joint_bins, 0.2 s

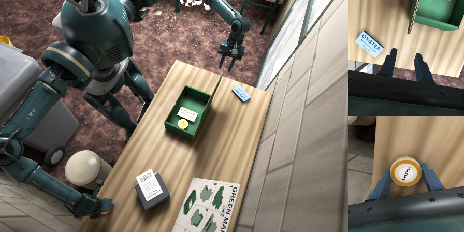R joints 61 91 -100 86 95 -50 -127, 295 -586 815, 2 1 -100, 87 49 2, 59. L joints 88 44 -90 80 101 -80 -56, 541 221 1006, 0 -26 -97, -100 1 0, 36. Torso joints 444. Base. Camera 586 -478 1783, -19 40 -90, 91 42 0

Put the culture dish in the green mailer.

138 145 146 149 120 101 141 129 128 128 128 128 128 128 128 83 128 128 128 128
